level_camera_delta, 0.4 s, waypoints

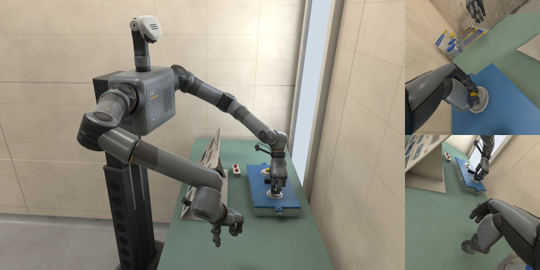R 68 668 707, 0 100 1, 72 -1 69, 58, tips 16 9 123, 27 83 125, 6 84 124, -13 40 66. L 304 723 1043, -2 100 -6, 4 6 100, 8, tips 17 -32 123, 24 -54 125, 6 -59 124, -13 -42 57. Base. Camera 810, 0 40 91, 100 1 0

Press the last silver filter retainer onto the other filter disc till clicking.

R502502498500500500499t500500500i500500500m500500500r500500500 L500511501501500501492t503475491i499512495m500512495r500501500 B500500500
